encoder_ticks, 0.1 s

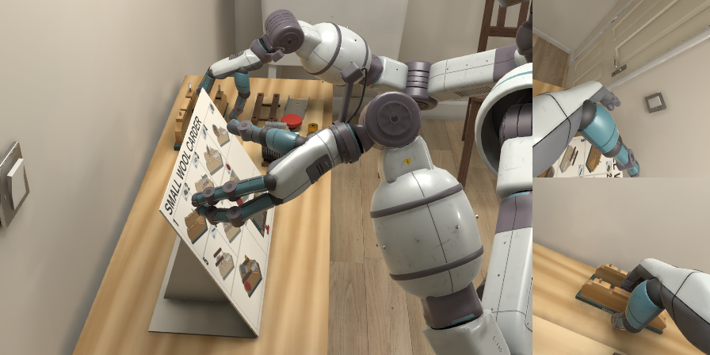R joints 92 18 -45 95 41 -75 32, 865 74 57, 7 24 -97, 91 38 16, 40, tips 22 28 153, 30 88 155, 6 88 155. L joints 13 57 71 140 38 -96 139, 470 671 353, 98 13 -15, 18 -92 36, 119, tips 21 13 152, 30 -130 154, 6 -130 154. Torso joints 290. Base. Camera -31 1420 923, 41 -73 -55, -87 -50 0
3094,2255,1542,3125,2518,1189,2408,40,22,28,153,30,88,155,6,88,155,2201,2700,2858,3640,2480,955,3632,119,21,13,152,30,-130,154,6,-130,154,290,0,0,2048

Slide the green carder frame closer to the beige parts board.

3082,2267,1545,3153,2518,1181,2417,40,22,27,153,30,88,155,6,87,154,2202,2700,2859,3641,2481,954,3632,119,21,13,152,30,-130,154,6,-130,154,290,0,0,2048
